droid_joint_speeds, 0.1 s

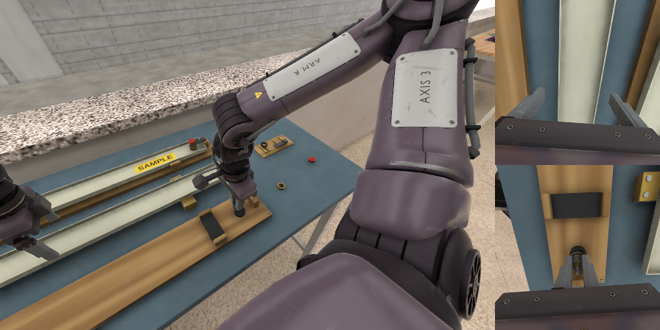R joints -34 134 29 130 -56 18 74, 377 -244 56, 0 0 -100, 100 -7 0, 14. L joints 111 19 -122 69 -73 27 41, 598 158 64, 0 0 -100, 99 -13 0, 105. Torso joints 769. Base. Camera 118 -54 524, 53 -47 -70, -66 -75 0

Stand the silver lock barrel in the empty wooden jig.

[-0.09, -0.04, -0.11, -0.03, 0.06, -0.13, -0.09, 1.00, 0.00, 0.01, 0.00, 0.01, 0.00, 0.00, 0.00, 0.05, 0.000, 0.000, 0.000, 0.00]
